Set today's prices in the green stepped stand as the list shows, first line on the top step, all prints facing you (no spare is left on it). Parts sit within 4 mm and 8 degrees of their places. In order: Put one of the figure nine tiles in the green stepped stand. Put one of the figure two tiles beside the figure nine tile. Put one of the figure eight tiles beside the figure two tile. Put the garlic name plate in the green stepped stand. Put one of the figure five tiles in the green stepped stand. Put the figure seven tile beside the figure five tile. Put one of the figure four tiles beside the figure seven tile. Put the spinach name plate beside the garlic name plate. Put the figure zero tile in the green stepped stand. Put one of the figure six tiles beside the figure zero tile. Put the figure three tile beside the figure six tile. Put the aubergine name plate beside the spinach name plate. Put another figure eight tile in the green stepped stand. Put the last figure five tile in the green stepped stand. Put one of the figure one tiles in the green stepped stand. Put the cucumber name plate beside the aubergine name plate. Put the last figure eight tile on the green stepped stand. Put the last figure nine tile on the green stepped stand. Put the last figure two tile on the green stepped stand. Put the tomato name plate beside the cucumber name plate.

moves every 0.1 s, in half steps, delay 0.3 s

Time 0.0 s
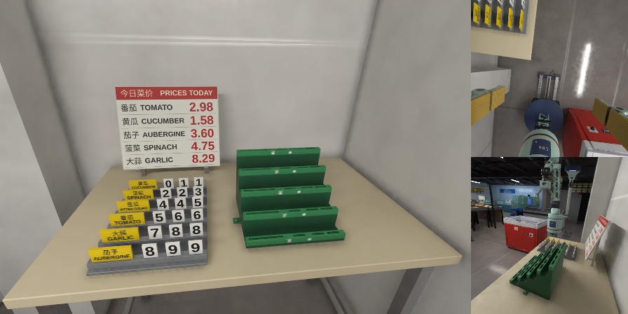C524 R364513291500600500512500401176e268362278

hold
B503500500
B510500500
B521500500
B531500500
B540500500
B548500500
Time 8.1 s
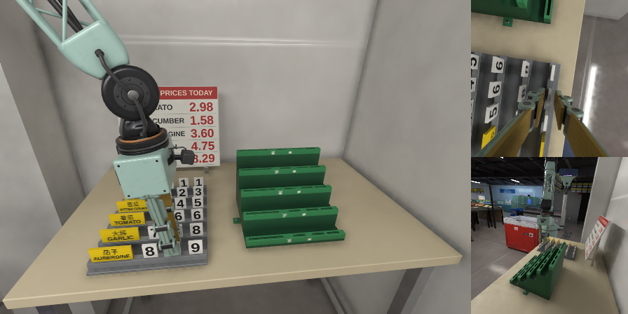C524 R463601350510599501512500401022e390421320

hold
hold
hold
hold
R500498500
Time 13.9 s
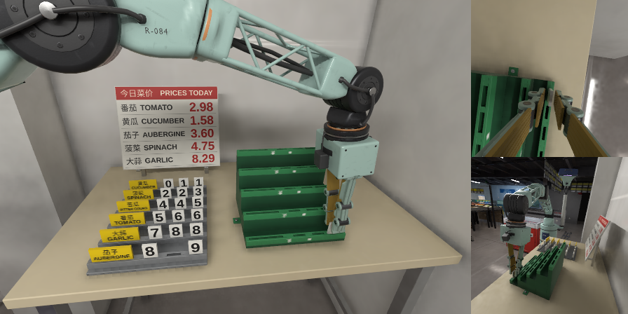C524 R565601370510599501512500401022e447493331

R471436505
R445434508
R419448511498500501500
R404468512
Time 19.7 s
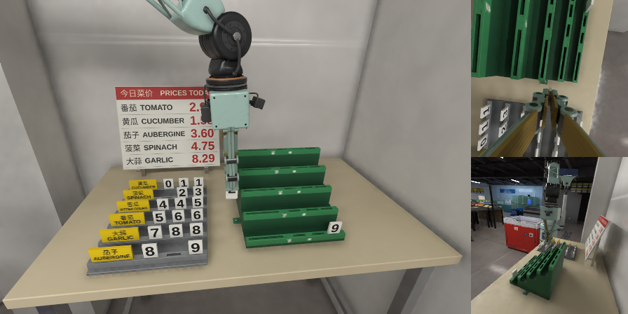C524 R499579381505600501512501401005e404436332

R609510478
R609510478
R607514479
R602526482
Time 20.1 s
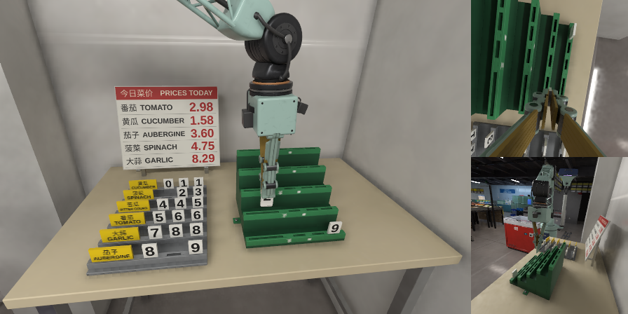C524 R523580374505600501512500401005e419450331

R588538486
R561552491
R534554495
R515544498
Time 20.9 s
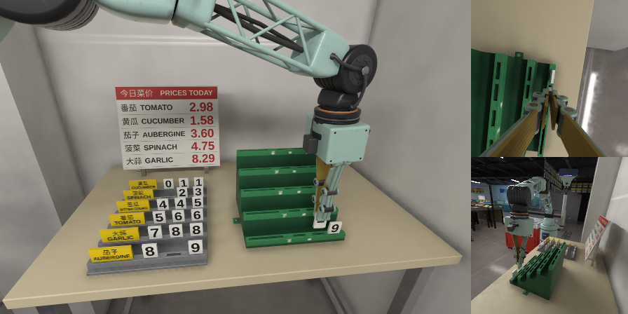C524 R555593368506600501512500401005e442481329

hold
R500504500
R500508500
R500510500
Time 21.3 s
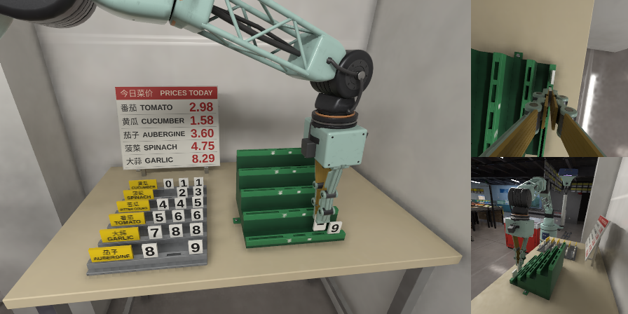C524 R554594368507600501512500401005e441480329

R500510500
R500510500
R500512500
R500512500
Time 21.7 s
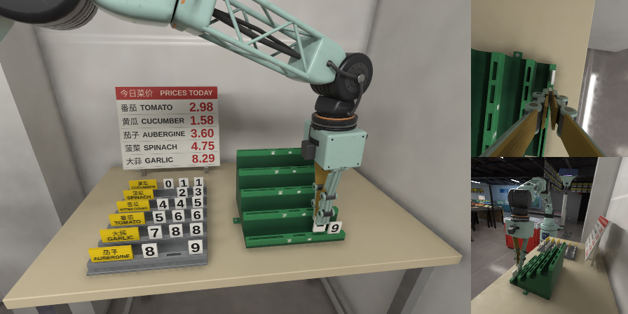C524 R554596368507600501512500401005e441480330

R498512501
R498510501
R500510500
R500510500
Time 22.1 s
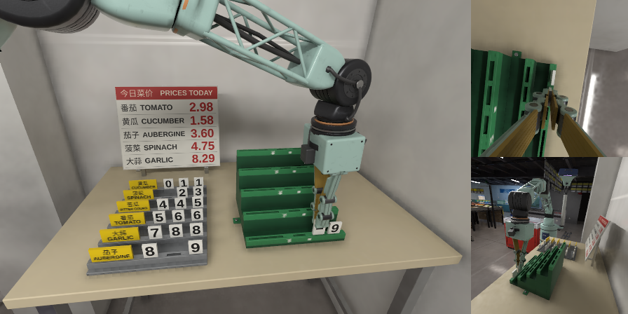C524 R554598368507600501512500401005e442481330

R500508500
R500504500500498500516
hold
R500500500500500500500
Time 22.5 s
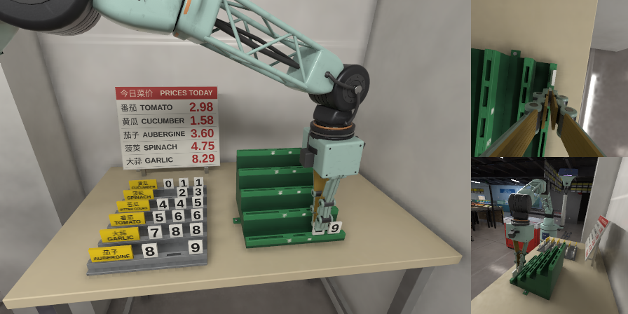C524 R554601368507600501512500401005e442482330

hold
hold
hold
R497480499
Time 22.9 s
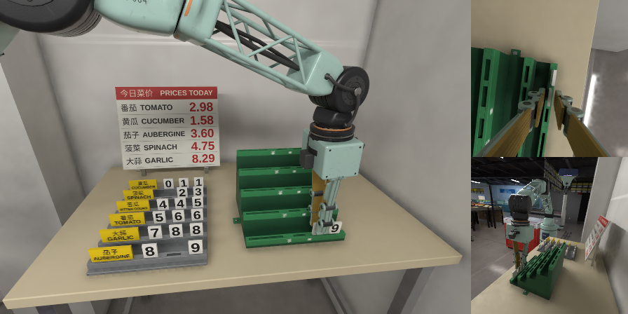C524 R554601368507600501512500401022e442482330

R490462499
R464450493
R436456487
R411468483
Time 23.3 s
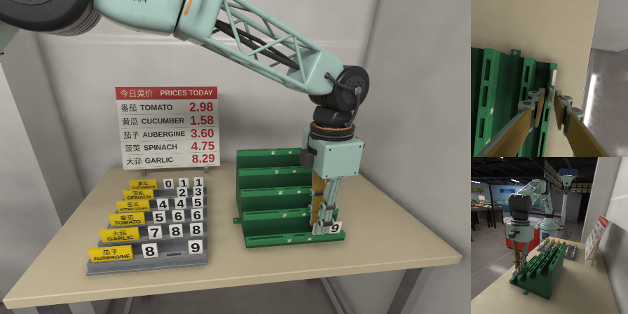C524 R554600368507600501512500401022e442481330

R398486481
R394498479
R394498479
R394498481
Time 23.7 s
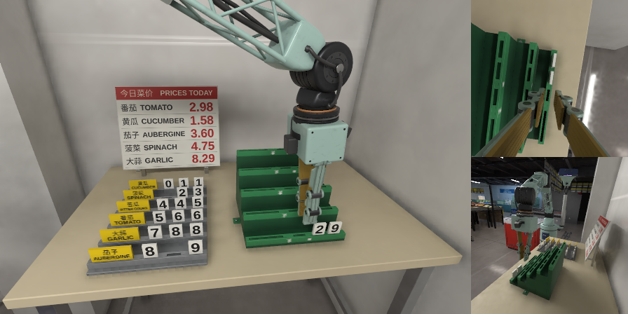C524 R541591366508600501512500401022e432463327

R394498481
R395498480
R395498480
R395498480
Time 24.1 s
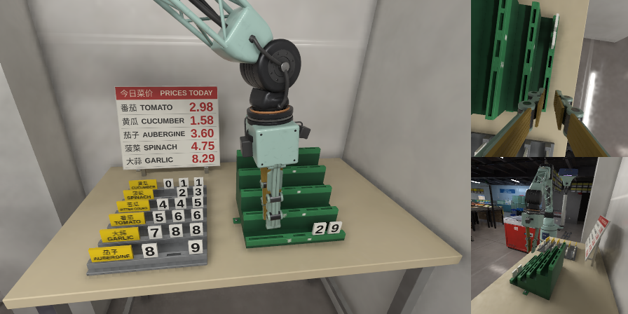C524 R518591361509600502512500401022e417444324

R395500480
R396500482
R396500482
R394498481498502505500
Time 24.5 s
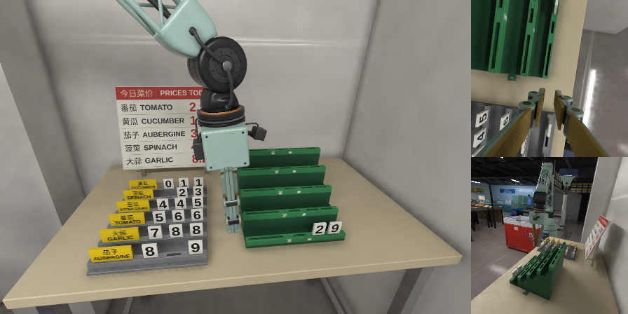C524 R495591357509600501512500401022e403431321

R395500480
R400508480
R409518484
R432534489
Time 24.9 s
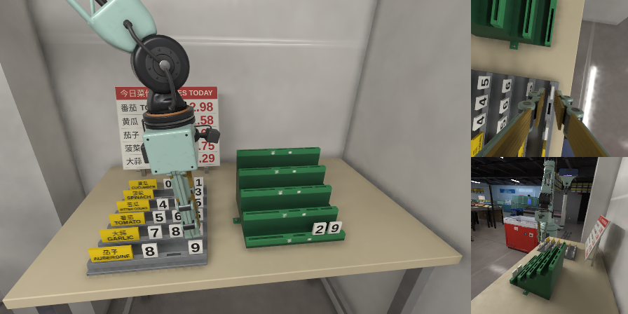C524 R471590353509600501512500401022e389420319

R462546494
R486544496
R496530500
R500516500
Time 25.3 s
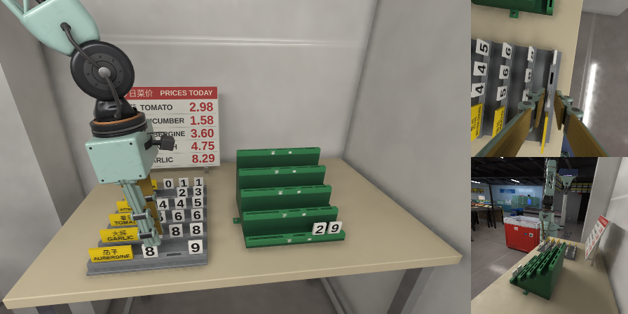C524 R452594349509600501512500401022e381415318

hold
hold
hold
R500500500500500500478
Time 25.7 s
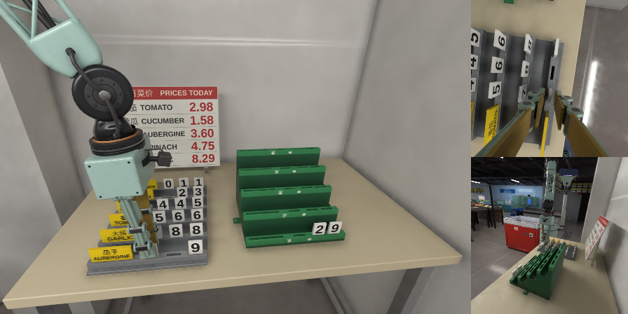C524 R450601349507600501511500401022e385418320

hold
hold
hold
hold
hold
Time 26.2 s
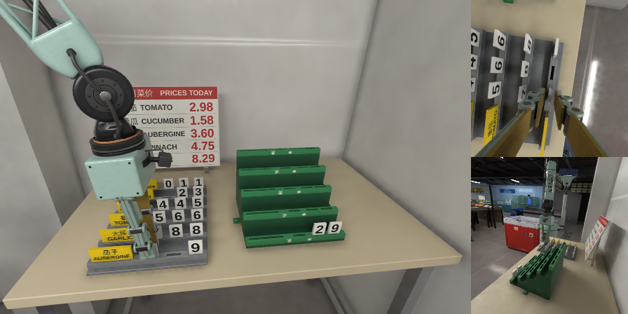C524 R450601348507600501511500401021e385418320

R500496500
R500480500
R500460500
R503434501
